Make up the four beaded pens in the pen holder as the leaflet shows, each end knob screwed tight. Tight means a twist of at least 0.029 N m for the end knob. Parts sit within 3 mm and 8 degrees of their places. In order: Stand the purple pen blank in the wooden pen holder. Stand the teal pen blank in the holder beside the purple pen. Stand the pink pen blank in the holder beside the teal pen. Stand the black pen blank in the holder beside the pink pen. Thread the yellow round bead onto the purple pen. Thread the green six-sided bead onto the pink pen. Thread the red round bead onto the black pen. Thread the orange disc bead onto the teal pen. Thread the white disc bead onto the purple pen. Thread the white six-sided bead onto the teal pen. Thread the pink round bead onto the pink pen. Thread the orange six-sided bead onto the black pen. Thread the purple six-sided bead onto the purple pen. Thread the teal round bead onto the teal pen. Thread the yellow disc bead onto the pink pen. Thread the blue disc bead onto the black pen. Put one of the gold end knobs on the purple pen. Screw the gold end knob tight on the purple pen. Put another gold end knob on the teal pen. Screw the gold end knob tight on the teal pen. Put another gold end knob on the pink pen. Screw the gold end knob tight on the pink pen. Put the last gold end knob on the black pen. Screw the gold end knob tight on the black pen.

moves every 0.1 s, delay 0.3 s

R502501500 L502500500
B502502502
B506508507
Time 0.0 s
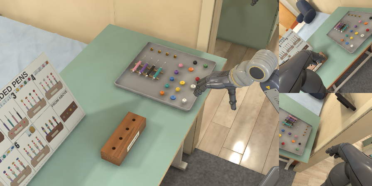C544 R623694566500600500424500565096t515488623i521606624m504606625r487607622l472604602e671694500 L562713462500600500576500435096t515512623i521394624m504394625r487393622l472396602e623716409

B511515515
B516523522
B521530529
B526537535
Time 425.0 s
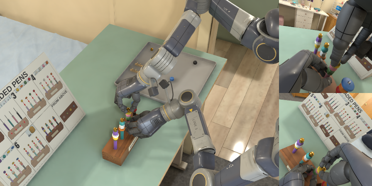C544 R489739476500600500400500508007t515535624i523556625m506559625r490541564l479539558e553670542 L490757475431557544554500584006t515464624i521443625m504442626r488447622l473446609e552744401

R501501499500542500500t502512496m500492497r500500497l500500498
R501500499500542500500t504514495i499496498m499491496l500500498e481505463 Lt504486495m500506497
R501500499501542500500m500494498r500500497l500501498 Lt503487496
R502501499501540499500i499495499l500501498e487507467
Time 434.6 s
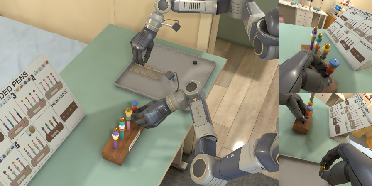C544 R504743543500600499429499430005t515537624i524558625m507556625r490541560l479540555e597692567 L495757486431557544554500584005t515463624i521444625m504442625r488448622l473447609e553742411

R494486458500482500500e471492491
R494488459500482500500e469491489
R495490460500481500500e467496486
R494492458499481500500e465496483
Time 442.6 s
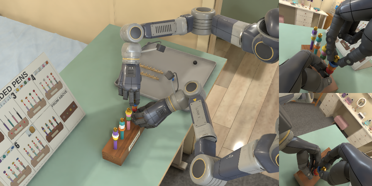C544 R495739486500600500493500400006t515536625i524556626m506558626r490540566l479539560e560699549 L495757486431558544554500584005t515463624i522444625m504442625r488448622l473447609e553742411

R501500498500544500500r500500497l500500497
R500500498500542500500i499497499
R501500498501542500500t501505499r500500497
R501500498501543500500m500498499l500501498
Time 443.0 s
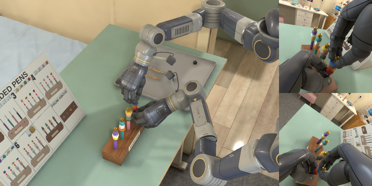C544 R496739486500600500431501427005t515536624i524555626m506557625r490540565l479539559e569696556 L495756486431558544554500584005t515463624i522445625m504442625r488448622l473447609e553742411

R500500498500544501500
R500500499500548501500r499501498
R500500499500552500500e463499469
R500500498500555500500e459497461
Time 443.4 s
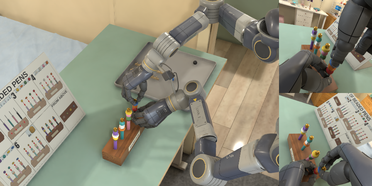C544 R496739486501600501403501474005t514536624i524555626m506557625r491540562l479540556e567690556 L495756486431558544554500584005t515463624i522445625m504442625r488448622l473447609e553742411

R501501498501556500500m500499500e460499455
R501501499501556499500t501502500i500499500e464484454
R501501499501556499500t500499500i500501500m500501500e470468455 Le499500500
R501499499501527499500t500498500i500502500m500502500e486458474 L501500499
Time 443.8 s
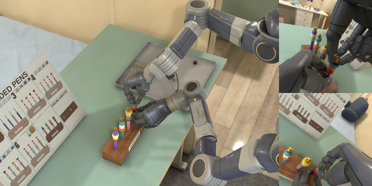C544 R495739486500600499412501548005t514536624i524555626m506557625r490541561l479541555e553689544 L495756486431558544554500584005t515463624i522445625m504442625r488448622l473447609e553742411

R501499499500483499500t500497500i500504500m500504500e507464507
R502500501500454499500t500497500i500504500m500504500
R503501501500445500500t500497500i500504500
R502501501499444500500t500498499
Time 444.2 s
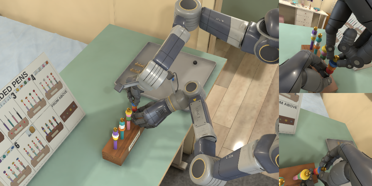C544 R495739485500600500461500592007t514534625i524556626m506557625r490541561l479541555e542678528 L495757486431558544554500584005t515463624i522445625m504442625r488448622l473447609e552742411

R502501499500444499500t501500500i500503500r500500502l500500501e539501541
R501500499500448500500m500501500l500500502
R501500499499454500500e531503525
R501500499499458500500r500500502l500500502
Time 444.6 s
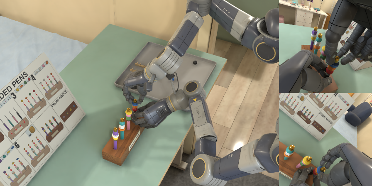C544 R495739486501600500405501531015t514530624i524561626m506561625r490541561l479541555e554674544 L495756486431558544554500584005t515463624i522445625m504442625r488448622l473447609e552742411

R500499499499461501500r500500502
R499499499499463501500r500500502
R500500499499464501500r500500502l500499501
R500500499499462501500e498538499 Lt501483493i498510496l499500500
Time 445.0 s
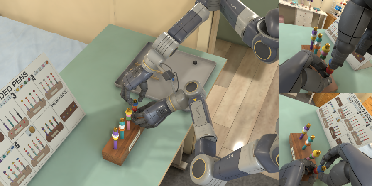C544 R496739486501600501406502465016t515531625i524562626m506562625r490541563l478540558e567675555 L495756486431558544554500584005t515463624i522445625m504442625r488448622l473447609e552742411

R500500499500459500500r500499501l501499501e489550490
R500501499500456500500e481548481
R501501499500451500500
R501501499500452500500
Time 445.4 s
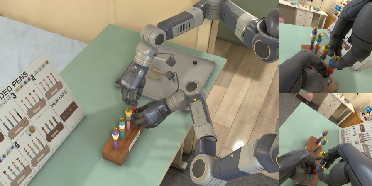C544 R495739486500600501440501420016t515531625i524562626m506562625r490541565l478540559e569686557 L495756486431558544554500584005t515463624i521444625m504442625r488448622l473447609e552742411

R501500498500470500500
R501500499500489500500
hold
hold
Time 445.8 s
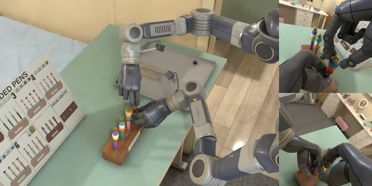C544 R495739486500600500502500400016t515531625i524562626m506562625r490540566l479539559e559699548 L495756486431558544554500584005t515463624i520444625m504442625r488448622l473447609e552742411

hold
hold
R501501499
R501502499 Lt501483494i500509497l498500500
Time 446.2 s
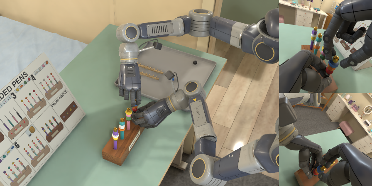C544 R495739486500600500507500400016t515531625i524562626m506562625r490540566l479539559e557699546 L495756486431558544554500584005t515463624i520444625m504442625r488448622l473447609e552742411

hold
hold
Rt500502500i500498500
R502500498501500501500t500506500i500494500m500496501
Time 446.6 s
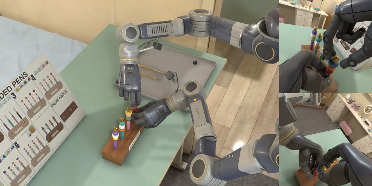C544 R495739486500600500507500400016t515531625i524562626m506562625r490540566l479539559e557699546 L495756486431558544554500584005t515463624i520444625m504442625r488448622l473447609e552742411

R502499498501504501500t500506500
R502500499501524500500t500506500i500494500m500495500e515500513
R502501499500543500500t500502499i500495499m500494499
R502500499500549500500t500501499i499499499m500494499e527495522
R501500499500547500500m500497499
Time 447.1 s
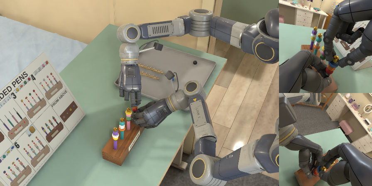C544 R495739486499600501504501400009t515535625i524558626m506560626r490540566l479539559e558699547 L495756486431558544554500584005t514463624i520444625m504442625r488448622l473447609e552742411

R501501499500544501500t501508498i499497499m500499499r500500499
R501500498500542501500t501509498r500501498l500500498
R501500498499542500500r500500497
R501501498500543500500r500500497l500500497
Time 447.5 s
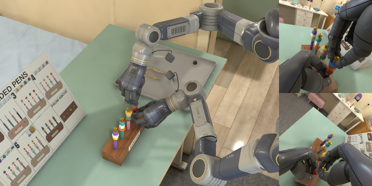C544 R496739486501600501441501419006t514535625i524556625m506555626r490540566l479539559e568697555 L495756486431558544554500584005t514463624i520444625m504442625r488448622l473447609e552742411

R501501499500544500500r500500497
R500500499500546500500
R500500499500551500500
R500500498501555500500e459499463
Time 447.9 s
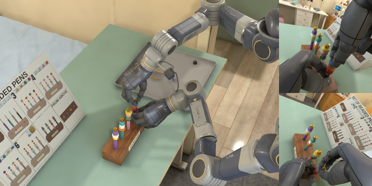C544 R496739486501600501405501470004t514537625i524556626m506557625r490540563l478539557e568692556 L495756486431558544554500584005t514463624i520444625m504442625r488448622l473447609e552742411

R500501498501556499500e459500456
R501501499501556499500t501504499i499498499e463488455
R502501499501556499500t500501500i500499500m500499500e468473456
R502500499501539499500t500499500i500502500m500502500e480459468 Le500500500
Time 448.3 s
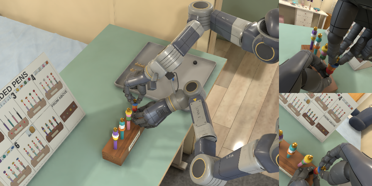C544 R496739486500600499409501542005t514537625i524556626m506557625r490540561l478539556e554692545 L495756486431558544554500584005t514463624i520444625m504442625r488448622l472447609e552742411

R501500499500496499500t500498500i500503500m500503500e500460498
R501500500500461500500t500497500i500505500m500505500e518472526 Ll497499500
R503500502500447500500t501496499i500506500m500505500r500500501l500500501e529491541
R503500501500444499500t501496499i500504500m500503500r500500502l500500502
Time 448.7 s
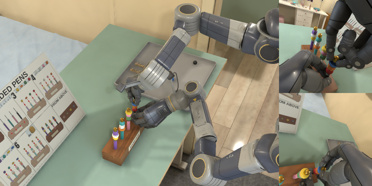C544 R495739485500600500461501592006t513535625i524556626m506557625r490540561l478539556e542682529 L495757486431558544554500584005t514463624i520444625m504442625r488448622l473448609e553742411

R502500499500443500500t501498500e540503544
R501500499500446500500t501500500r500500502
R501500499500452500500r500500502l501500502e533505528
R501500499499457501500r500500502
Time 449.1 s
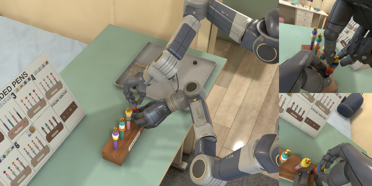C544 R496739486501600500417501556015t514532625i524561625m506562625r490540562l478539556e552676543 L495756486431558544554500584005t514463624i520444625m504442625r488448622l472447609e552742411

R500500499499460501500r500500502
R499499499499462501500
R499499499499463501500e505518505
R500499500499462500500
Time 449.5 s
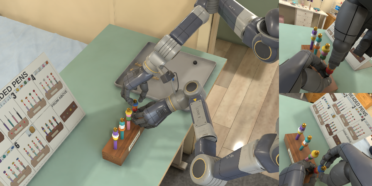C544 R496739486501600501403502476016t515531624i524562625m506562625r490540565l479539559e566678555 L495756486431558544554500584005t514463624i520444625m504442625r488448622l472447609e553742411

R500500499500460500500e491539492
R501501498500458501500t500502500i500497500m500498500e485545485
R501502499500454500500t500505500i500495500m500495500
R501501500500451500500i500495500
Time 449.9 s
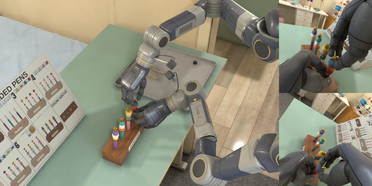C544 R496739486501600501431501428016t515531624i524562625m506562625r490540566l479539559e569686558 L495756486431558544554500584005t514463624i520444625m504442625r488448622l472447609e553742411

R501500499500482500500t500505500i500494500m500495500
R501500498501525500500t500504500i500494500m500495500e515496513
R502500500501545500500t501500500m500499500
R502500500500546501500t501504499i499498499m500499499r500500499l500500499e522486518
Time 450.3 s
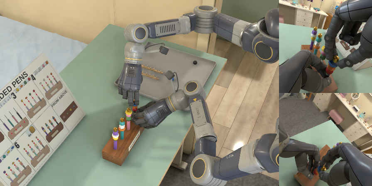C544 R495739486500600500483500402010t515534624i524559626m506559625r490540566l479539559e560699549 L495756486431558544554500584005t514463624i520444625m504442625r488448622l472447609e553742411

R501501499500544501500t502506498r500500497l500500498
R501501498500541500500t501508498i499498499m500496499l500500497
R501500498500540500500r500500497e499488501
R501500499500541500500t501506499i499496499r500501498l500501498
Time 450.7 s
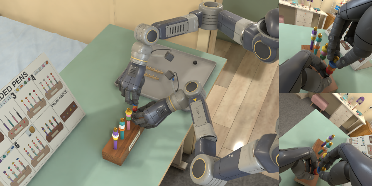C544 R496739486500600501445501416006t514535625i525555626m506557626r490540566l479539559e568696556 L495756486431558544554500584005t514463624i520444625m504442625r488448622l472447609e553742411

R501501499500542500500m500497499r500501498
R501501499500543500500
R500501498500547500500e468493476
R500501498501553500500
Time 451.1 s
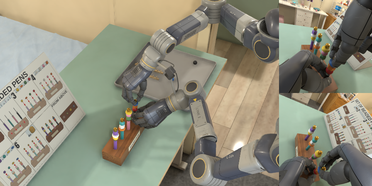C544 R496739486501600501410501456005t514536625i524556626m506556626r490540563l479539557e569690557 L495756486431558544554500584005t514463624i520444625m504442625r488448622l472447608e553742411

R500501498501556500500e458500458
R501501498501556500500t501506498i499498499m500498499e462496457
R502501499501556499500t501502500i500499500m500499500e466481456
R502501499500553499500t500499500i500501500m500501500e473466456
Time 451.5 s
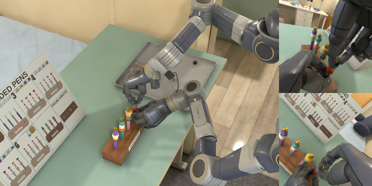C544 R496739486501600500406501533005t514536625i524555626m507556626r490541561l478540556e556688547 L495756486431558544554500584005t514463624i520444625m504442625r488448622l472447608e552742411

R501500499500518500500t500498500i500502500m500502500e491457480
R501500499500474500500t500497500i500504500m500504500e511466512
R502500501500451499500t500496500i500505500m500505500
R502501501500445499500t500496499i500506500m500505500r500500502l500500501
